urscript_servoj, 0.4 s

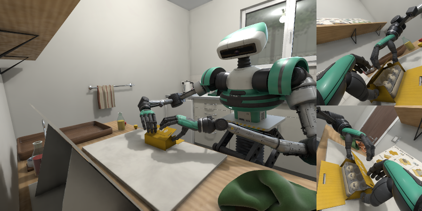R joints 57 48 -45 84 118 -59 -64, 571 -133 915, 13 47 -88, 24 84 48, 50, tips 15 15 124, 21 80 126, 4 79 125, -12 80 122, -28 82 109. L joints 29 29 -41 115 17 -23 19, 540 -39 929, 57 -51 -64, -49 42 -76, 60, tips 15 -9 125, 21 -85 126, 4 -84 126, -12 -85 122, -28 -87 109. Torso joints 218. Base. Camera 877 510 1162, -46 -87 -16, -88 48 -5
servoj([0.9928, 0.8323, -0.7875, 1.4673, 2.0601, -1.0244, -1.1196]) # right
rq_move(122) # right
set_thumb([0.015, 0.015, 0.124]) # right
set_index([0.021, 0.080, 0.126]) # right
set_middle([0.004, 0.079, 0.125]) # right
set_ring([-0.012, 0.080, 0.122]) # right
set_little([-0.028, 0.082, 0.109]) # right
servoj([0.5101, 0.5104, -0.7076, 2.0060, 0.3009, -0.3962, 0.3398]) # left
rq_move(96) # left
set_thumb([0.015, -0.009, 0.125]) # left
set_index([0.021, -0.085, 0.126]) # left
set_middle([0.004, -0.084, 0.126]) # left
set_ring([-0.012, -0.085, 0.122]) # left
set_little([-0.028, -0.087, 0.109]) # left
set_torso([0.218])
set_base([0.000, 0.000, 0.0000])

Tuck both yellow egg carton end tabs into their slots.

servoj([1.0539, 0.8291, -0.8440, 1.4826, 1.9703, -1.0403, -1.0271]) # right
rq_move(124) # right
set_thumb([0.015, 0.014, 0.125]) # right
set_index([0.021, 0.079, 0.125]) # right
servoj([0.5054, 0.5167, -0.7051, 2.0110, 0.3024, -0.3941, 0.3407]) # left
set_thumb([0.015, -0.010, 0.125]) # left
set_little([-0.028, -0.088, 0.109]) # left
